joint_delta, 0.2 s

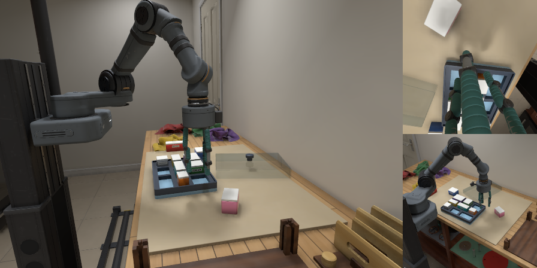R joints -19 63 39 106 -10 40 -19, 476 -205 113, 0 0 -100, -58 -82 0, 58. Torso joints 871. Base. Camera 356 -935 396, 17 96 -23, 98 -18 -3

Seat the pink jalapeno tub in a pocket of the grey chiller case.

R521481523448492532574500
